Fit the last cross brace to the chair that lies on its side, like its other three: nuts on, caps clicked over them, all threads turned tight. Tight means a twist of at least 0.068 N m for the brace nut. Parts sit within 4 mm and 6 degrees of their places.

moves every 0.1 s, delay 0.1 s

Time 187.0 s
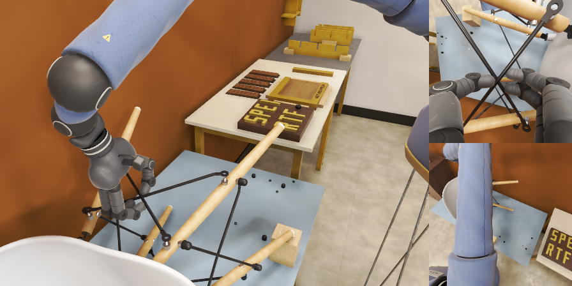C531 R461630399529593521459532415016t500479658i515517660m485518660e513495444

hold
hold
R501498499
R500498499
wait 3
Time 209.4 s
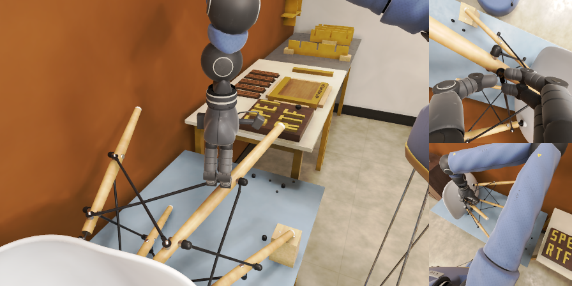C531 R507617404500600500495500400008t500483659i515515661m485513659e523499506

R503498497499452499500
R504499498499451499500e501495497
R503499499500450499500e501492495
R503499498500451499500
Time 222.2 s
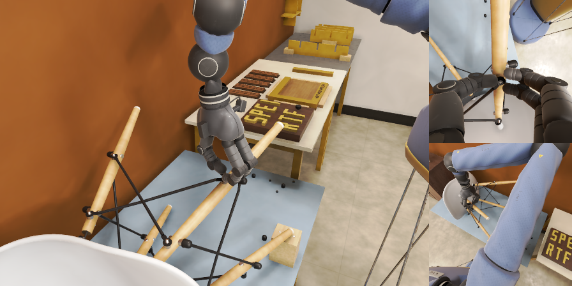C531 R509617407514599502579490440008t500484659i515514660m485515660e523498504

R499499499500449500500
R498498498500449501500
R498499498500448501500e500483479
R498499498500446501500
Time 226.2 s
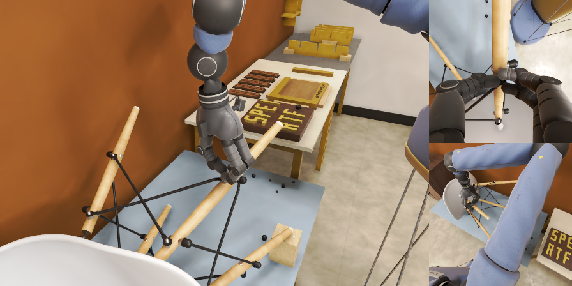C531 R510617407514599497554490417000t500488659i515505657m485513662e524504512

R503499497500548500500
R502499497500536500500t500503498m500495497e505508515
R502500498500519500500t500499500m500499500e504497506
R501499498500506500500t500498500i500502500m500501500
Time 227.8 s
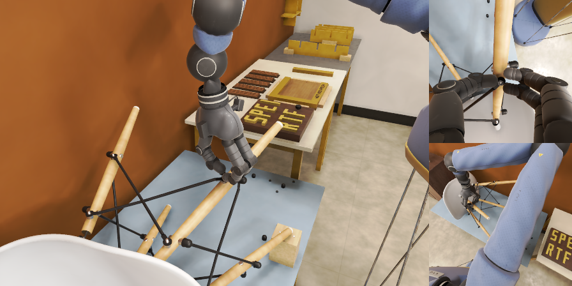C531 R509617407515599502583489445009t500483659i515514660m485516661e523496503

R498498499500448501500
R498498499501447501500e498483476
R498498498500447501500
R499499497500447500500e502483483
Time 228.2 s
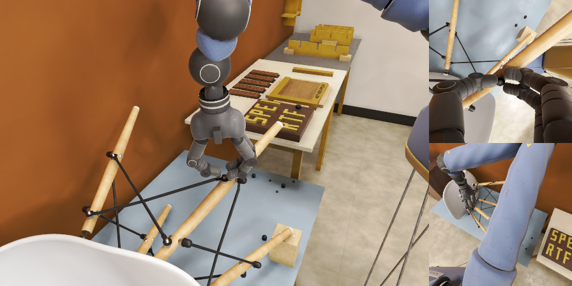C531 R507617407508599512598490516009t500483659i515514660m485515661e523489494

R500499497500446500500
R500499497500447501500
R500499496500447501500e504488496
R500499496500448500500e505488499
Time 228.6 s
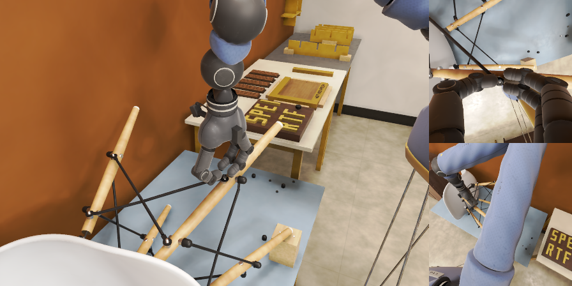C531 R507617407497599514558490581009t500484659i515514660m485515661e524482489

R501499496500448500500e506491504
R502499496500449500500e505496510
R502498497499449500500e507496514
R502498497499451500500
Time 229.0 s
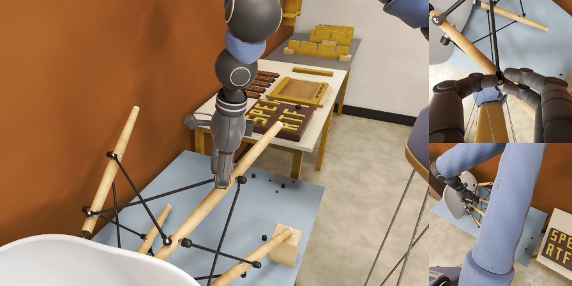C531 R506617405488599508478489597009t500484659i515514660m485515661e527478491

R503498497499451500500
R504499497500452500500e506502520
R503499497500453500500e507501520
R503499497499461500500t500505500i500495500m500494499
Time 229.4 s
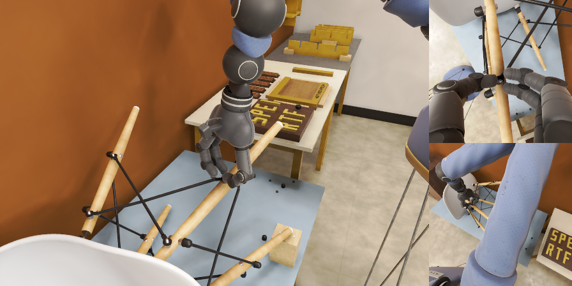C531 R507617404485599500426489567009t500484659i515514660m485515661e530478498

R503499498499474500500
R502499500500488500500t500505500i500495500m500495500
R501499499500497500500t500499500i500498500m500499500
R500499499500512500500t500502498i500499499m500497498
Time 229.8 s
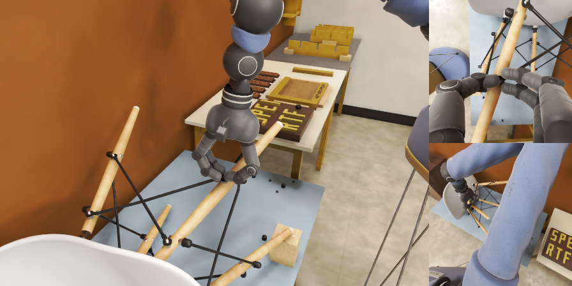C531 R507617404486599495409490539001t500487660i515510660m485512661e531478502

R500499500500530500500t500505496i500498498m500496497e496500490
R499499500501543500500t500507495i500496497m500494496
R499498500501548500500
R499498501501549500500t500507496i500497499m500493497e492503485
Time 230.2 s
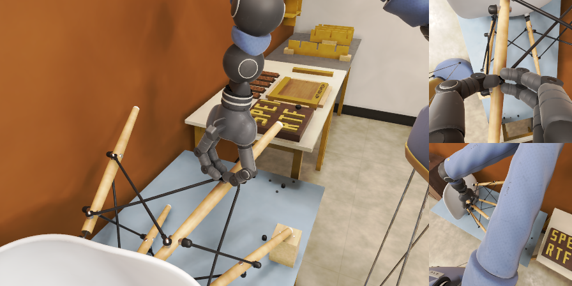C531 R507617404486599502442490581000t500488659i515506657m485512660e528479496

R499498502500549501500
R499498503500551501500t500507496e494504488
R501499503501552500500i500499500m500492496
R501499503501552500500
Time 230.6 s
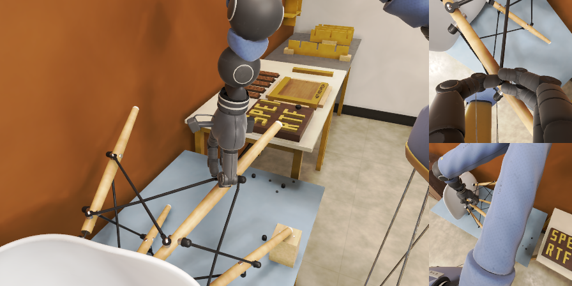C531 R506617406490599510502490599000t500488659i515505657m485512661e526480490

R502499502501554500500e493513499
R501498502500554500500
R502498502500553500500e495515507
R503498502501554500500
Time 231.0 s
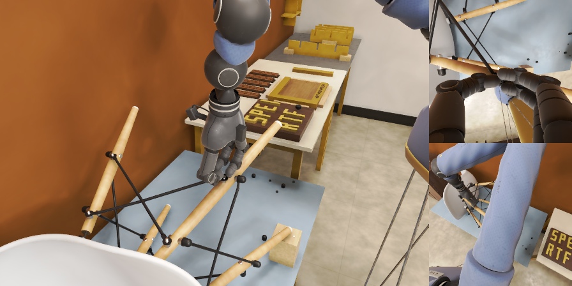C531 R507617407501599514571490569000t500488659i515504657m485512661e523485491

R504499502501554500500e497516513
R504499501501553500500e498519518
R504499500500552500500e500519521
R504499500500551500500e501520523
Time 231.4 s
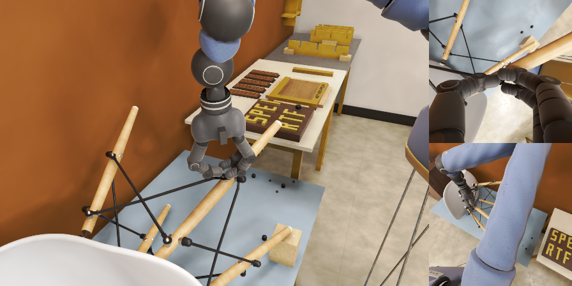C531 R508617408510599510599490499000t500488659i515504657m485512661e523492498

R504498499501551500500e502518525
R504498499501552500500e503520527
R504499498500550500500e504520526
R503498497500550500500e505520526
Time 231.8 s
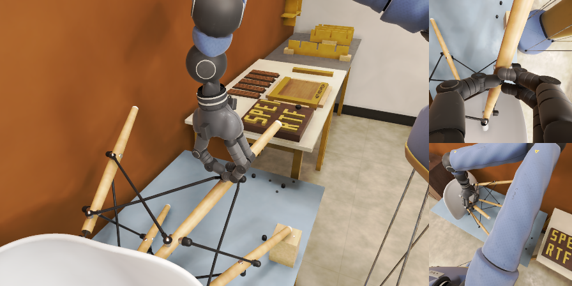C531 R509617408515599501573490432000t500488659i515504657m485512661e524499508

R503498497500549500500
R503498497500547500500
R502498497500541500500t500505497m500494497e505514517
R502498497500526500500t500501499m500499499
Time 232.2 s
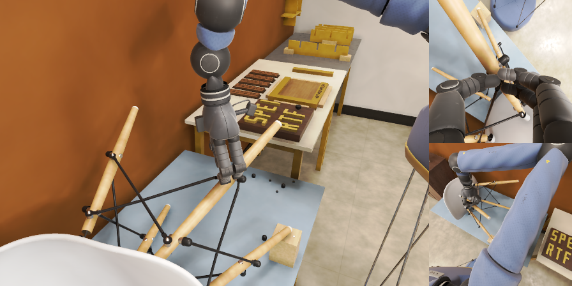C531 R510617407512599491512489401000t500488659i515504657m485512661e526506517

R501498498500510500500t500499500i500501500m500501500
Rt500497500i500503500m500503500
Rt500496500i500504500m500504500
Rt500496500i500504500
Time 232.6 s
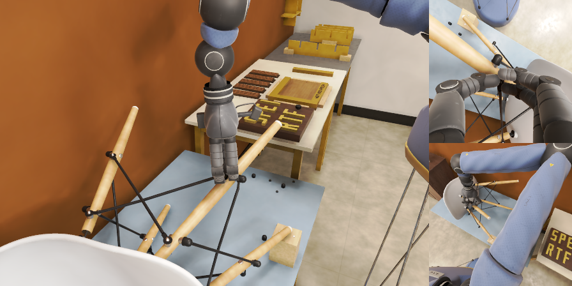C531 R510617406510599489497489401001t500486659i515506657m485514661e526507518

Ri500506502
R502499500500494500500t500499499i500506502m500500499
R502499501500477500500t500500499i500505502e498494492
R501499501500460500500
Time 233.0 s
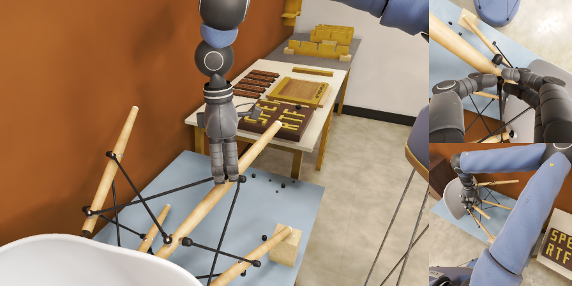C531 R510617407511599490504489401008t500483659i515512659m485515660e526506516

R500498501500452500500i500502501
R500499501500450500500e495484478
R499499500500451501500
R499498500500451501500
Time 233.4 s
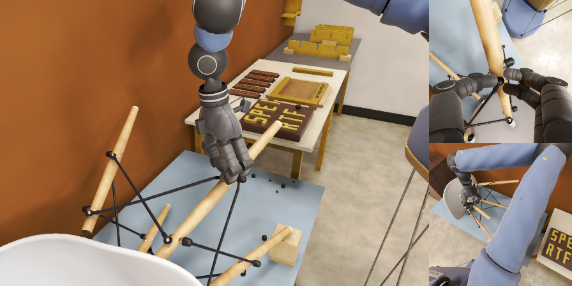C531 R509617408515599499566489426009t500483658i515514660m485515660e524499507

R499498500500451500500e496483476
R498499500501450500500
R498499499500448501500
R499499498500448501500e500483480
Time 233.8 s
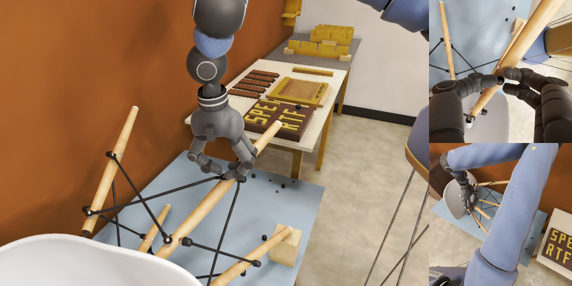C531 R508617408512599509599489488009t500483658i515515660m485515660e523492498

R498498498500450500500t500504500i500496500m500496500
R500498498500463500500t500505500m500495500
R500499499500480500500i500495500m500495500
Rt500501500i500495500m500495500
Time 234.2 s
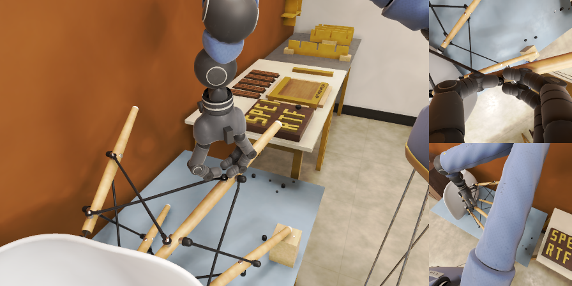C531 R507617408504599514587489548003t500486659i515511660m485512660e523487493

R501499500500504501500i500500499m500499499
R503499500500524501500t500503498i500499499m500497498e499507506
R503500500500542500500t500506496i500498498m500495496
R504499500500551499500t500507496i500496498m500494496
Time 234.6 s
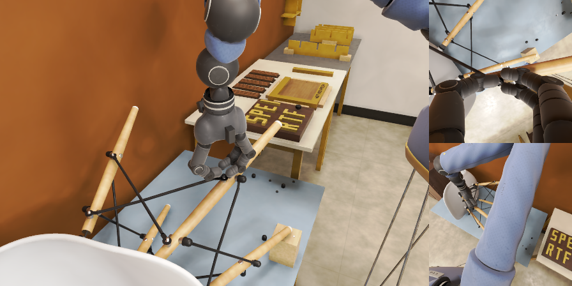C531 R507617408506599513595490530001t500486659i515509659m485512661e523489495

R504499500500552500500t500507496m500493496e500519521
R505499500501552500500m500492496e501518522
R505499499501552500500m500491496e503518525
R504499498500551500500i500499500e504521526
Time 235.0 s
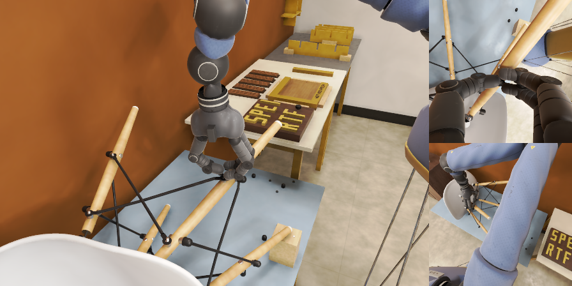C531 R509617408514599505590490457000t500488658i515506657m485513661e523496504

R504499498500549500500e505519526
R503499498500548500500
R503499497500549500500
R502499497500541500500t500504498m500494498
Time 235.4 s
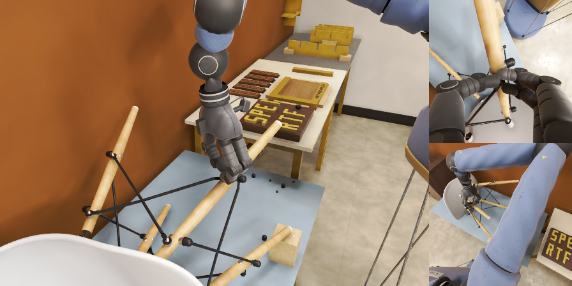C531 R510617407513599495539490409000t500488658i515505657m485513661e525504514

R502499498500523500500t500501500m500499500
R501499498t500498500i500502500m500501500e501502504
R501499498500501500500t500496500i500503500m500503500e501499501
Rt500496500i500504500m500504500
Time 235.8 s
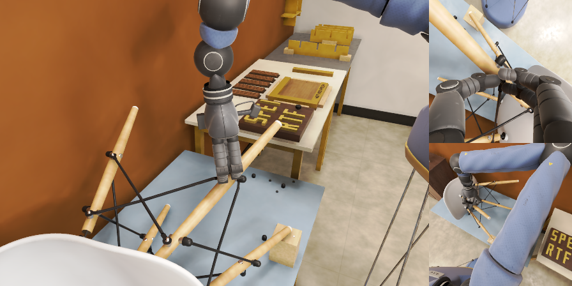C531 R510617407511599491511490401000t500487658i515506657m485513661e526505516

Ri500506501m500502499
Ri500506502m500500499
R501499500500491500500i500505502
R500499500500473500500
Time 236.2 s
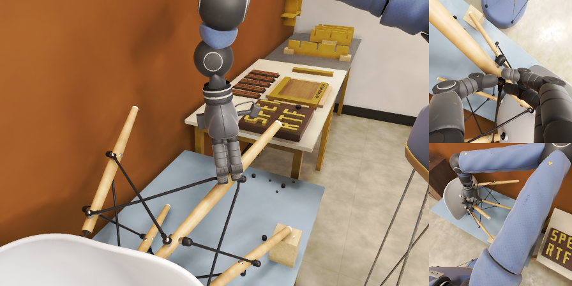C531 R510617407511599491512490401007t500484658i515512659m485516660e526505516

R500499500500459500500i500502501m500499500e495488483
R500499500500452500500
R499498500500451500500
R499498501500451500500e496483477
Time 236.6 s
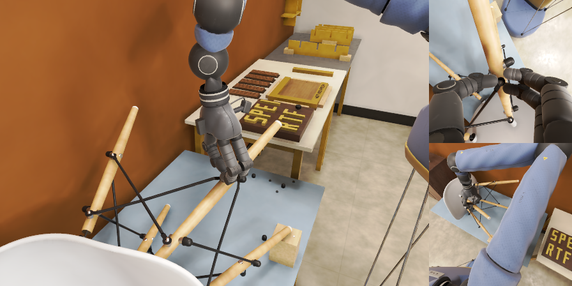C531 R510617408515599499565489425008t500484658i515514660m485515660e524500508

R499499501500450500500
R498499500500450500500
R498499499500449501500e498483477
R498499498500449501500
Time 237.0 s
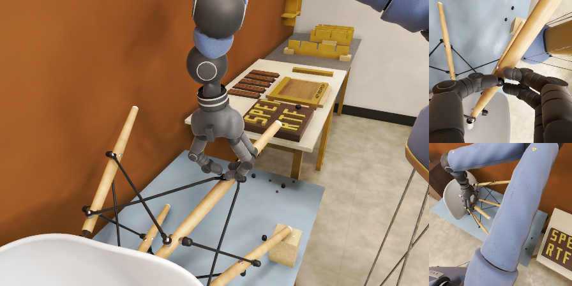C531 R508617409512599509598489487008t500484658i515514660m485515660e523492498

R499498498500450501500
R499498497500450500500e502485485
R499499497500454500500t500505501i500495501m500495500
R500499498500468500500
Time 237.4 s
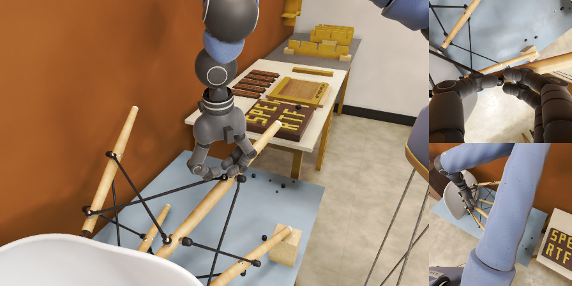C531 R507617408503599514583489555008t500484658i515514660m485515660e523485491

R501499498500483501500t500504500i500495500m500494499
Rt500500499i500499499m500499499
R502499500500507500500t500503497i500498498m500497497
R502499501500527500500t500506496i500497498m500495497e498508505
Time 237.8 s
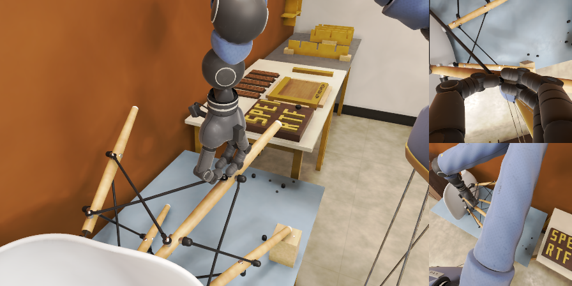C531 R507617408499599515569490572002t500486659i515509660m485512661e524485491

R503499501500543500500t500508496i500496498m500494497
R504499501500550500500t500507496i500497498
R504499500500552500500t500508495i500497498m500492496e498519517
R504499500501552500500i500498499e499518518
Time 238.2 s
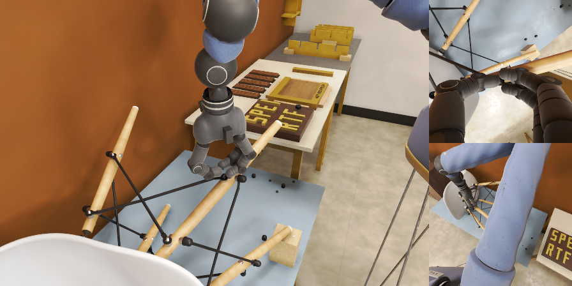C531 R508617408508599512598490519000t500487659i515506658m485512661e523490497

R504499499501551499500t500507496e500519521
R504499499500552499500m500491496e502520525
R504499498500552500500e503521527
R504499498501550500500e503522526
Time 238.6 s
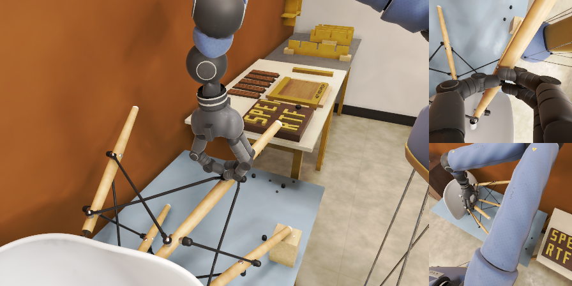C531 R509617408515599503585489448000t500488659i515504657m485513661e524498506

R504499497501549500500e504520524
R503500497500549500500e506518524
R502500497500546500500t500505496m500492496
R502499497500531500500t500502499m500497499
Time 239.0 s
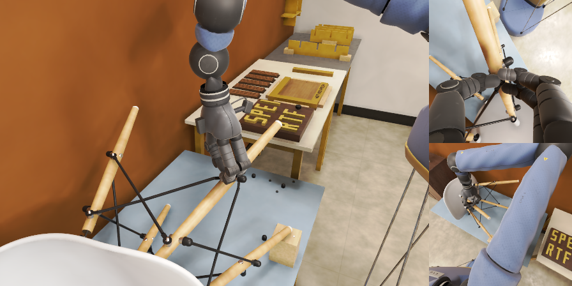C531 R510617407513599493529490405000t500488659i515504657m485513661e526505515

R501500498500512500500t500499500i500501500m500501500
R501499498500503500500t500497500i500502500m500502500
Rt500496500i500504500m500504500
Rt500496500i500506501
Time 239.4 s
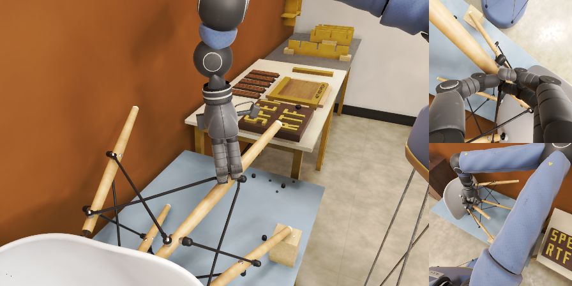C531 R510617407512599491510489401001t500486659i515505657m485514661e526506517

Ri500507502m500501499
R501499500500496500500t500499500i500506502m500499499
R500499500500480500500i500504502e498494493
R500499500500462500500
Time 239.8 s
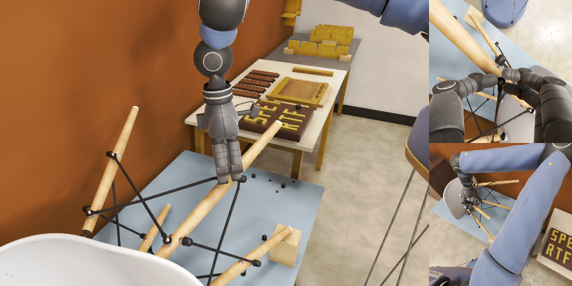C531 R510617407512599491515489402008t500484659i515513659m485516661e526505516

R500498500500453500500
R500499501500451500500i500501501e495484478
R499499501500451500500
R498498500500451501500t500503500i500498501m500497500e497480476
